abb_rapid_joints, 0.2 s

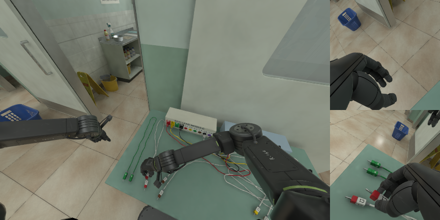R joints 65 20 -111 113 -145 43 -126, 292 88 74, -21 4 -98, 43 90 -5, 8, tips 12 29 104, 20 49 105, 4 49 105, -8 34 48, -18 34 44. L joints 107 67 -134 124 -126 69 -49, 433 309 172, 1 -30 -95, -48 -84 26, 19, tips 12 -23 104, 20 -55 105, 5 -55 105, -8 -34 55, -18 -32 50. Torso joints 801. Base. Camera 135 2 693, 70 0 -71, 1 -100 0
T_ROB_R: MoveAbsJ [64.8,19.5,-111.5,113.3,-144.6,42.6,-126.3], vmax, fine, tool0;
T_ROB_R: g_MoveTo 7.9;
T_ROB_R: Set_thumb [12.4,28.8,104.4];
T_ROB_R: Set_index [20.1,49.3,105.0];
T_ROB_R: Set_middle [4.5,49.2,105.4];
T_ROB_R: Set_ring [-8.0,34.1,47.9];
T_ROB_R: Set_little [-18.0,33.6,43.7];
T_ROB_L: MoveAbsJ [107.2,67.5,-134.2,124.2,-126.2,68.6,-48.6], vmax, fine, tool0;
T_ROB_L: g_MoveTo 19.0;
T_ROB_L: Set_thumb [12.2,-23.2,104.5];
T_ROB_L: Set_index [20.3,-54.8,105.5];
T_ROB_L: Set_middle [5.0,-54.9,105.1];
T_ROB_L: Set_ring [-8.5,-34.1,55.3];
T_ROB_L: Set_little [-17.9,-32.2,49.7];
Set_torso [800.6];
Set_base [0.0,0.0,0.0];

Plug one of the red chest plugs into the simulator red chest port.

T_ROB_R: MoveAbsJ [61.7,27.0,-108.7,118.5,-148.6,49.1,-117.1], vmax, fine, tool0;
T_ROB_R: g_MoveTo 0.0;
T_ROB_R: Set_thumb [14.4,47.1,97.6];
T_ROB_R: Set_index [18.4,40.3,101.5];
T_ROB_R: Set_middle [4.3,40.1,101.3];
T_ROB_R: Set_ring [-8.1,34.2,47.6];
T_ROB_R: Set_little [-17.7,33.7,43.8];
T_ROB_L: g_MoveTo 19.2;
T_ROB_L: Set_thumb [11.7,-23.6,104.1];
T_ROB_L: Set_index [20.3,-54.7,105.5];
T_ROB_L: Set_middle [5.0,-54.9,105.8];
T_ROB_L: Set_ring [-8.5,-33.9,54.6];
T_ROB_L: Set_little [-17.6,-32.3,49.8];
